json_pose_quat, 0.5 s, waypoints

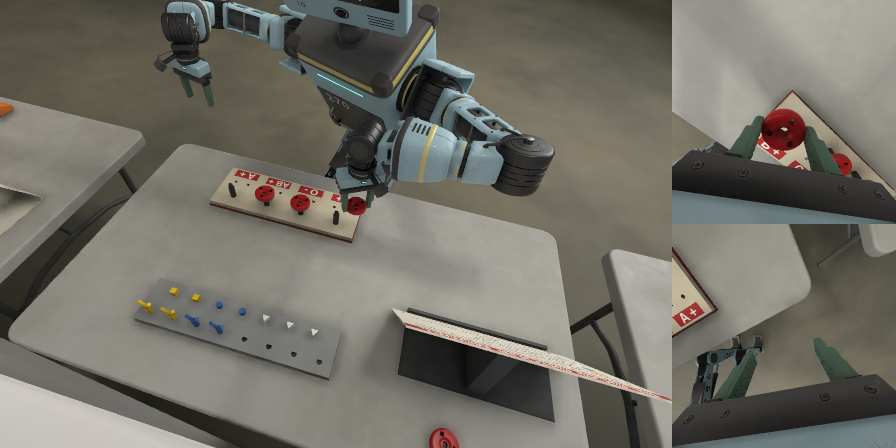R 400 -391 182, 0 0 -100, 16 -99 0, 80. L 377 239 132, -1 1 -100, 81 -58 -1, 56. Base. Camera 881 545 788, -50 -36 -79, -64 76 6
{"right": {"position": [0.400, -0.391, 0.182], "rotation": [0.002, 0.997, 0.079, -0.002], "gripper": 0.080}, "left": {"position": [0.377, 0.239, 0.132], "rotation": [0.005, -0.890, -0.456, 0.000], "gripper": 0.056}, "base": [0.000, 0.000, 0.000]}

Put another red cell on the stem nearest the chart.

{"right": {"position": [0.401, -0.391, 0.182], "rotation": [0.001, 0.997, 0.079, -0.002]}, "left": {"position": [0.390, 0.186, 0.099], "rotation": [0.001, -0.927, -0.374, 0.003], "gripper": 0.046}}
